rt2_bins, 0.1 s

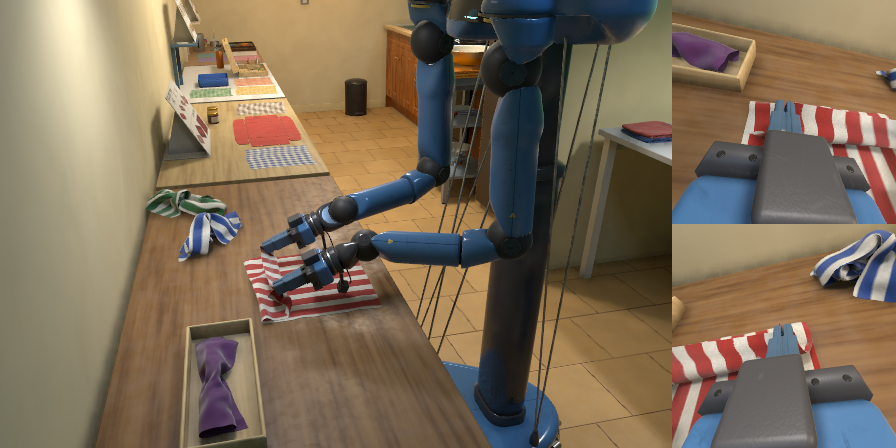R 552 -105 860, 93 0 -37, 0 -100 0, 2. L 544 104 859, 93 0 -38, 0 -100 0, 3. Base. Camera 625 1233 1540, -17 -89 -42, -98 20 -2

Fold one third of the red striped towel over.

0 128 128 128 128 128 128 141 128 128 128 128 128 128 142 128 128 128
